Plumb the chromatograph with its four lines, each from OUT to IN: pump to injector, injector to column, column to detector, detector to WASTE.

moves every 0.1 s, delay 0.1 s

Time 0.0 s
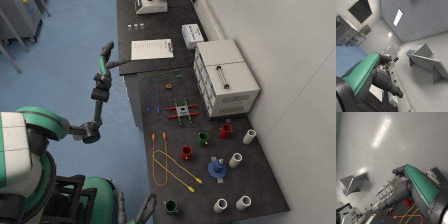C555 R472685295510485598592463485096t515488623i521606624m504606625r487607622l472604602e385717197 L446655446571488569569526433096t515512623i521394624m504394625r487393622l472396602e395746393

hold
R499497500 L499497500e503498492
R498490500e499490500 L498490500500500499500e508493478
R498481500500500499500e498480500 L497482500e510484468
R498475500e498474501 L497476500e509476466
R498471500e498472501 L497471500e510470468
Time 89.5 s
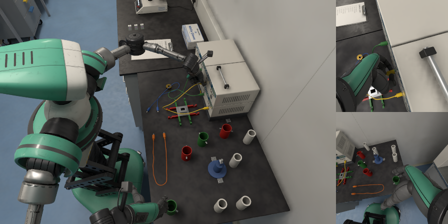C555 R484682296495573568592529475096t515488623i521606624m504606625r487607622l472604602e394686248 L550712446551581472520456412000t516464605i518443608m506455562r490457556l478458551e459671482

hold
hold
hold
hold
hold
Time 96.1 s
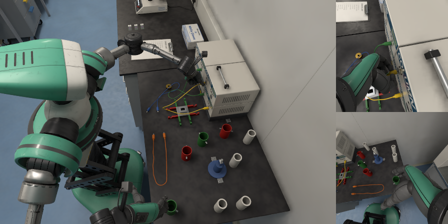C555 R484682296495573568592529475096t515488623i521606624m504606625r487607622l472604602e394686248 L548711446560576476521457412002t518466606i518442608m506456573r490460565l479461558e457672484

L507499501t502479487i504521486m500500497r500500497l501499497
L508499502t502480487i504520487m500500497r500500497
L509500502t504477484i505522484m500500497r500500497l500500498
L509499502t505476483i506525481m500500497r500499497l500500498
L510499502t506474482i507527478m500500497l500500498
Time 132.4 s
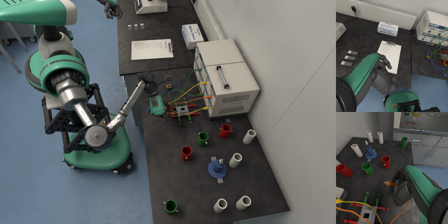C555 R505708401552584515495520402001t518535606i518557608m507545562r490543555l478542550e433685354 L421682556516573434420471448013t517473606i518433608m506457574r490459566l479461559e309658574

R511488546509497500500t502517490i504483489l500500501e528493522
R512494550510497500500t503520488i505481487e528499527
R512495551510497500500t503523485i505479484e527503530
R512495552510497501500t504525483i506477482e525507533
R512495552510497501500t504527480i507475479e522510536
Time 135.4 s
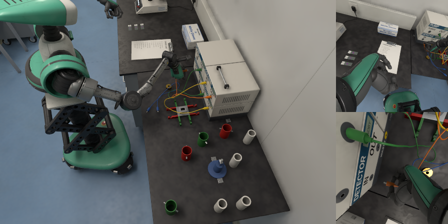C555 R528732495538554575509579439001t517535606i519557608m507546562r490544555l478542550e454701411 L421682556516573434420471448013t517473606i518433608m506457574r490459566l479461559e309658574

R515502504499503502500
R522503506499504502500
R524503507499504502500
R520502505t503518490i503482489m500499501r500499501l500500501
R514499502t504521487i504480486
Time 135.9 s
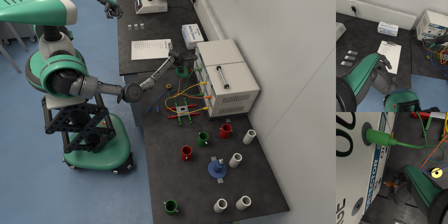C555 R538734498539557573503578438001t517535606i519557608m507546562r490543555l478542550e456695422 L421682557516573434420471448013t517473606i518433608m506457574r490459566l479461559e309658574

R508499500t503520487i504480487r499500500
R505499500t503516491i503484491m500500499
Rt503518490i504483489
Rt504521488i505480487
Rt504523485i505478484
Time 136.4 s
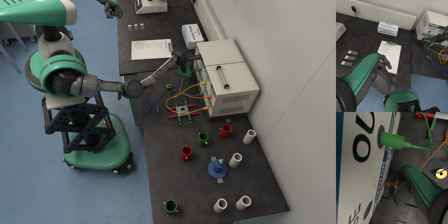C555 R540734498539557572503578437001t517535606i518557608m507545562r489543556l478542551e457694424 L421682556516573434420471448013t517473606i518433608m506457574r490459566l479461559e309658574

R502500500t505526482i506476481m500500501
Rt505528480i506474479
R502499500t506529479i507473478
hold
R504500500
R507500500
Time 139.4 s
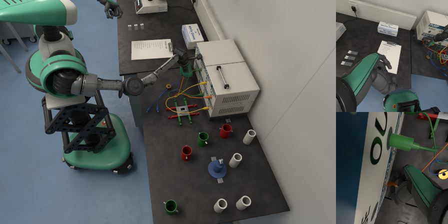C555 R542734498539557572503578437000t515536606i519558608m507545563r490543556l478542551e457692426 L421682556516573434420471448013t517473606i518433608m506457574r490459566l479461559e309658574

Rt503493502i499507500m500501507r500499506l501498504
Rt503492503i499508500m500500503r500499504
Rt502493502i499507500m500500502r500500502l500500502
Rt501498499i500502500m500499503r500500502
Rt500501498i500499500r500500502l500500502
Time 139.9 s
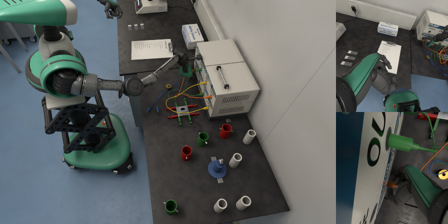C555 R542734498539557572502578437012t518528608i517566608m507544572r490541563l478540556e457692426 L421682556516573434420471448013t517473606i518433608m506457574r490459566l479461559e309658574

R500499500t499499499i500501500r500500502
R500497498r500500502l501500502
R498494495
R496488491r500499501
R493480489500499499500
R491469489499497499500
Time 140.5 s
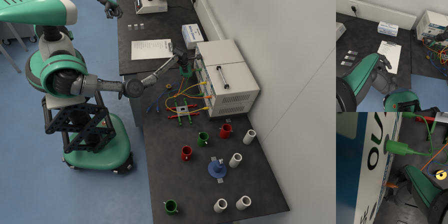C555 R541731495539557572503578437013t517527606i517567608m507544574r490541566l479540559e457693421 L421682556516573434420471448013t517473606i518433608m506457574r490459566l479461559e309658574

R490460488498495499500
R491452489498492499500
R492447491497490498500e509481488
R493443492496489498500
R493443492496488497500
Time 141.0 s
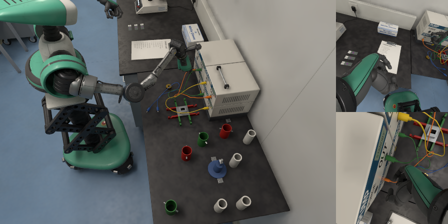C555 R536711490533558574511576436014t517527606i517567608m507544574r490540566l479540559e460689415 L421682556516573434420471448013t517473606i518433608m506457574r490459566l479461559e309658574

R491446490496487497500
R489452488496486497500
R484462483496485496500
R480472478496484495500
R475484473496483495500e498502466
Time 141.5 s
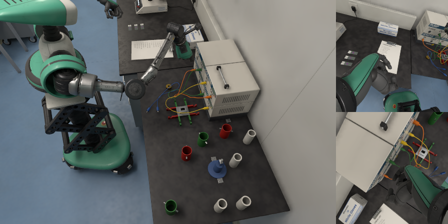C555 R530685485519562576531570435014t517527606i517567608m507544574r490540566l479540559e463680410 L421682557516573434420471448013t517473606i518433608m506457574r490459566l479461559e309658574

R471491470496482495500e495505460
R469495468497482495500
R468496467497482494500
R468498467497481494500
R468499467497481494500
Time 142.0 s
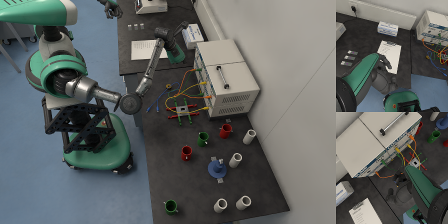C555 R512680468501567574559559446014t517527606i517567608m507544574r490540566l479540559e458683386 L421682556516573434420471448013t517473606i518433608m506457574r490459566l479461559e309658574

R468500467498481494500
R468501467499482494500
R468503467499482494500
R469503468500482494500
R473503472500484494500e464484454
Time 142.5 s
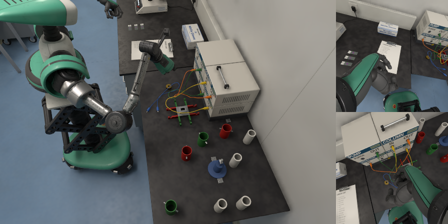C555 R497680452487570570579550464014t517527606i517567608m507544574r490540566l479540559e448684367 L421682556516573434420471448013t517473606i518433608m506457574r490459566l479461559e309658574

R478502477500487495500
R481502480500488496500e469484470
R481501482501486496500e475506483
R480501481501485495500e480530495
R483502481502484494500e483537502
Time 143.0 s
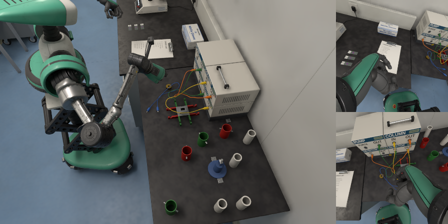C555 R484681440476572565590542486014t517527606i517567608m507544574r490540566l479540559e431678350 L421682556516573434420471448013t517473606i518433608m506457574r490459566l479461559e309658574

R486501483502483494500e485532503
R488500487502483494500
R491500490502485495500
R493500493502488496500
R496499495501492497500
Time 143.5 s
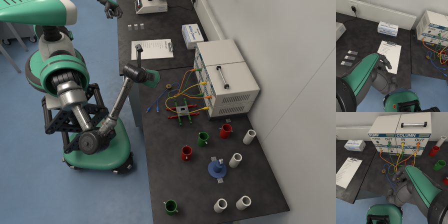C555 R476682433466573559594532514014t517527606i517567608m507544574r490540566l479540559e424694352 L421682556516573434420471448013t517473606i518433608m506457574r490459566l479461559e309658574

R497499497
R499500499500498500500
hold
R500500500500500500500
hold
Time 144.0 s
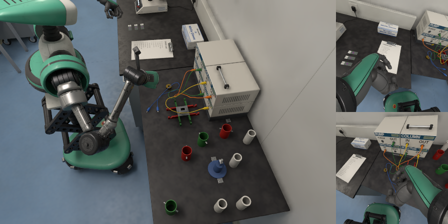C555 R475682431463573557593529522014t517527606i517567608m507544574r490540566l479540559e423696353 L421682556516573434420471448013t517473606i518433608m506457574r490459566l479461559e309658574

hold
B500498494
B500493480
B501487462
B501482447
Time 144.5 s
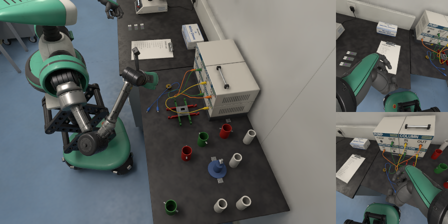C555 R474682426466574558594529519014t517527606i517567608m507544574r490540566l479540559e419696347 L425682553514573433418471451013t517473606i518433608m506457574r490459566l479461559e317658574

B501479439
B501479439
B502482447
B501488462
B500494481
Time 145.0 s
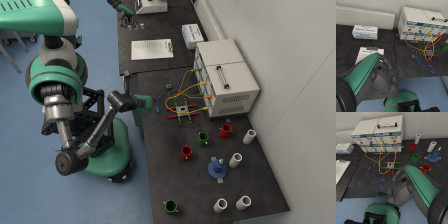C555 R470682393478573565596529499014t517527606i517567608m507544574r490540566l479540559e401696329 L448682527500573432410471468013t517473606i518433608m506457574r490459566l479461559e345658571

B502496487
B506493477
B511487458
B514482445
B516479439
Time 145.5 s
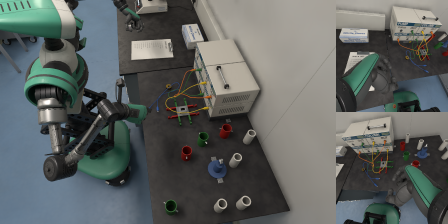C555 R467681383483574566595529492014t517527606i517567608m507544574r490540566l479540559e395696323 L456682519495573431407471476013t517473606i518433608m506457574r490459566l479461559e356658569

B515480441
B512484451
B507490469
R498498503 B503497488
hold
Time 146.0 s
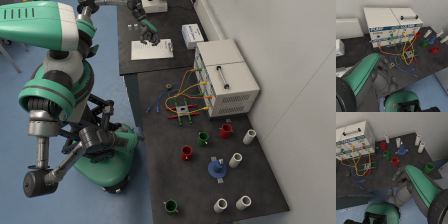C555 R463682355496573568592530474014t517527606i517567608m507544574r490540566l479540559e380696311 L476682490482573434405470493013t517473606i518433608m506457574r490459566l479461559e387658560

hold
hold
hold
L500504494501501499500
L500510490501503498500
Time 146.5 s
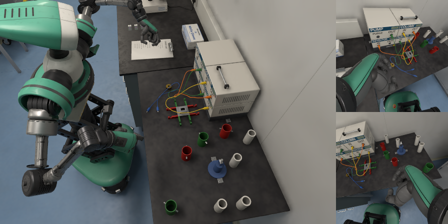C555 R463682355496573568592529474014t517527606i517567608m507544574r490540566l479540559e380696311 L476682491482573434405471493013t517473606i518433608m506457574r490459566l479461559e387658560

L500518484501506497500
L500525477501508497500
L500532470502509495500
L500537465502510494500
L500539463503511494500
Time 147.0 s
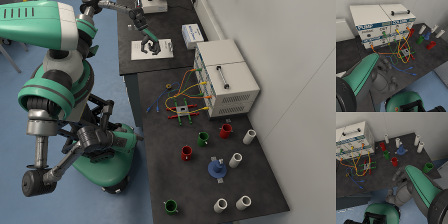C555 R463682355496573568592529474014t517527606i517567608m507544574r490540566l479540559e380696311 L476693481479576438403476503013t517473606i518433608m506457574r490459566l479461559e392659560

L500539463503512494500
L500539463502512493500
L500539463501511493500
L500539463501511493500
L500539463501511493500
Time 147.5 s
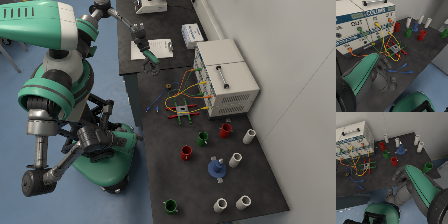C555 R463682355496573568592529474014t517527606i517567608m507544574r490540566l479540559e380696311 L476715460475581446404487526013t517473606i518433608m506457574r490459566l479461559e411667557

L500540464501511493500
L500539465501511493500e533522483
L501535468501510494500
L501529473501508495500
L501522480501506496500
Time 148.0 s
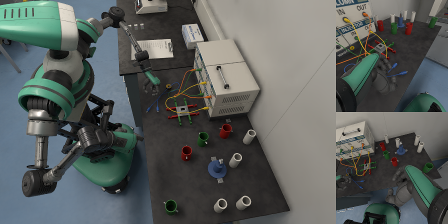C555 R463682355496573568592529474014t517527606i517567608m507544574r490540566l479540559e380696311 L475734444474584452410496543013t517473606i518433608m506457574r490459566l479461559e425677550

L500514488501504497500
L500506494500502498500
hold
hold
hold
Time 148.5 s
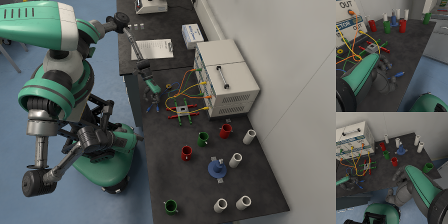C555 R463682355496573568592529474014t517527606i517567608m507544574r490540566l479540559e380696311 L475740438474585454413500549013t517473606i518433608m506457574r490459566l479461559e430681546

hold
hold
L500500501
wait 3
L499503496
L497506492500499500500
L495511487
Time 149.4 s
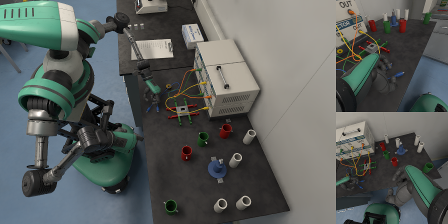C555 R463682355496573568592529474014t517527606i517567608m507544574r490540566l479540559e380696311 L475742436475585454413500549013t517473606i518433608m506457574r490459566l479461559e430683546

L495515485500498500500
L496517487
L498516492
L499513497
L499508499
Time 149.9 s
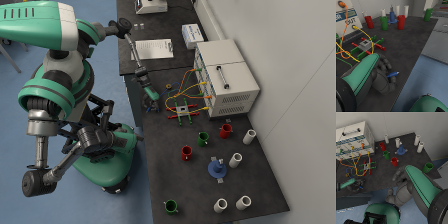C555 R463682355496573568592529474014t517527606i517567608m507544574r490540566l479540559e380696311 L473749431475585454412500547013t517473606i518433608m506457574r490459566l479461559e432688542

L500504501
hold
hold
hold
hold
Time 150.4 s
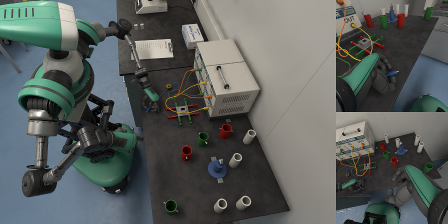C555 R463682355496573568592529474014t517527606i517567608m507544574r490540566l479540559e380696311 L473751431475585454412500547013t517473606i518433608m506457574r490459566l479461559e432689542

L500500500
L500501500
hold
Li499499500
L500501500
L500502500
hold
Lt499501500
L500501500t500495500i501504500
hold
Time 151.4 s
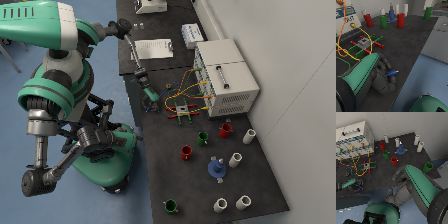C555 R462682355496573568592529474014t517527606i517567608m507544574r490540566l479540559e380696311 L473751431475585454412500547013t518473606i517433607m506457574r490459566l479461559e432689542

Lt500496500i501505500
Lt499498500i500505500
hold
L500502500t499498500i500504500
Lt500497500i501504500
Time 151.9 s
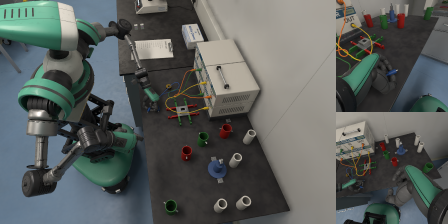C555 R462682355496573568592529474014t517527606i517567608m507544574r490540566l479540559e380696311 L473751431475585454412500547005t518468606i518440607m506457574r490459566l479461559e432689541

Lt500501500i501504500
L500501500t501490496i502510495m500500499r500500499l500500499
Lt502479488i504519487m500500497r500500497l501500498
L499501500t503471481i505524480l501500497
Li506524480m500500497r500500497
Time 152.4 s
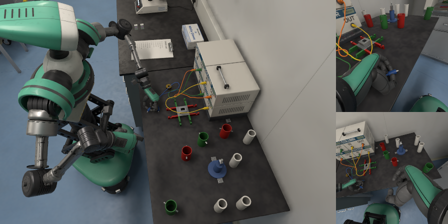C555 R463682355496573568592529474014t517527606i517567608m507544574r490540566l479540559e380696311 L473751431475585454412500547001t518466605i519443607m507457572r490459563l479461557e432689541

Lt504473481i506525480m500500497r500500497l501500497
Lm500500497
Lm500500497r500500497l500499498
Lm500500497l500500498
Lm500500497r500499497l500499498
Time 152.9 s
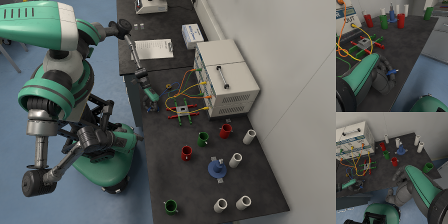C555 R462682355496573568592529474014t517527606i517567608m507544574r490540566l479540559e380696311 L473751431476585454412500547000t518464605i518443608m507457568r490459560l479461554e432689542

L500500500
L500497500t504474481m500499497l500499499
L500491500500499500500r499499498l500499499
L500481501t503477484i506523482m500499498l500499499
L499472504500497501500t503481488i505520486m500499498r500499498l500499498
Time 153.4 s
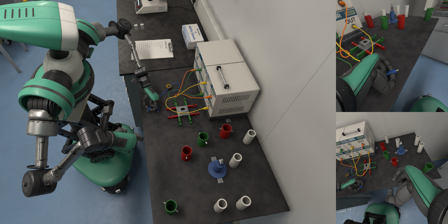C555 R463682355496573568592529474014t517527606i517567608m507544574r490540566l479540559e380696311 L473748431476585454411500546000t518464606i518442608m507456563r490458557l479459552e432689542

L499465508501494503500t502485491i504517489m500499498r500499498
L499462513501490505500t501488493i503514491l500499499
L498462518502487506500t502485491i504516489r500499499
L498464521502484506500t502482489i504518487m500500501r500499500
L498465522502483507500t503479487i505521485
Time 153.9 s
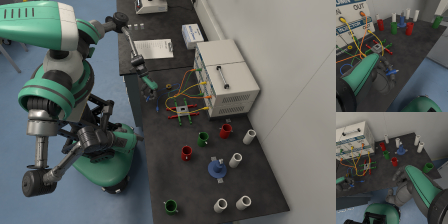C555 R463682355496573568592529474014t517527606i517567608m507544574r490540566l479540559e380696311 L473730437478585452405493531002t518465606i518443608m507455561r490457555l478458550e429682547

L500467523502483508500t503476485i505523483l500500501
L502472523502483508500t504474482i506525480r500500501
L505478522501482508500t504473481i506525479
L508485522500482508500
L511491522499483507500t504475482i506525480
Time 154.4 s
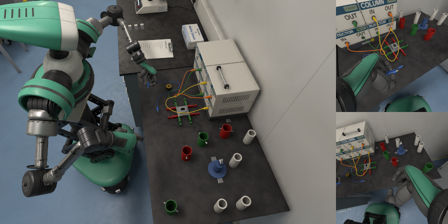C555 R463682355496573568592529474014t517527606i517567608m507544574r490540566l479540559e380696311 L474716449483583447402480499001t518465606i518443608m507455562r490457556l478458551e423673552

L513495522499483507500t503478486i505522484m500500499r499499499l500500499
L513497522499482508500t502482489i504518487m500499498r499499498l500499498
L514497522499482508500t502486493i503515491
L514498521498483507500t502488493i503514491m499500500l501500500
L514498521498483507500m500501501r500500501
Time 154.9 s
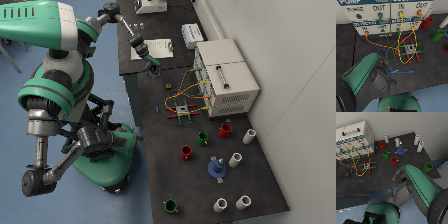C555 R463682355496573568592529474014t517527606i517567608m507544574r490540566l479540559e380696311 L482713460490580441411466470002t518465606i519443608m507454560r489456554l477457549e419670554

L514498521498482507500
L514498521498482507500
L515500520497482506500e500494500
L516501519496482506500e500496500
L518501518495482505500
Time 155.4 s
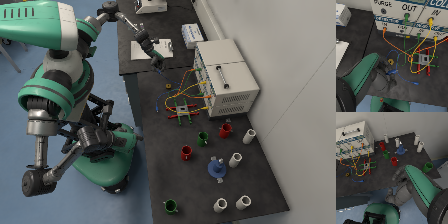C555 R463682355496573568592529474014t517527606i517567608m507544574r490540566l479540559e380696311 L490713471500576435430454446002t518465606i519443608m507455561r490456555l478457550e418669555

L518503517495483505500
L518503516495483505500
L518503516495482505500
L518503516494482504500
L518503517494482504500
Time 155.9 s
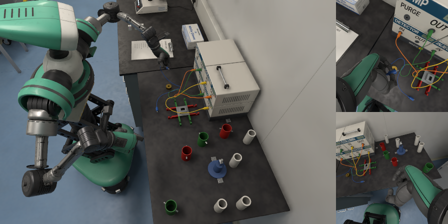C555 R463682355496573568592529474014t517527606i517567608m507544574r490540566l479540559e380696312 L500714479515571431454443432002t518465606i519443608m507455561r490456555l478457550e419669554

L518504516494482504500
L518507513494482504500
L519511510494482503500
L520515507494482502500
L520519505493483502500
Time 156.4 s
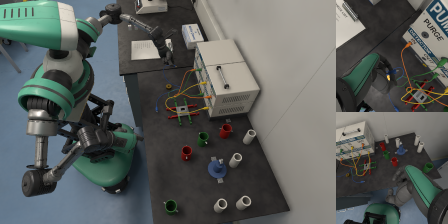C555 R463682355496573568592529474014t517527606i517567608m507544574r490540566l479540559e380696312 L510718486533564431481433428002t518465606i519443608m507455561r490456555l478457550e422671553

L520522503493483501500
L521523500493483501500
L521522497493483501500t502484491i504516489m500500501r500501500l500501501e515509490
L520519491494486501500
L519515483496489500500
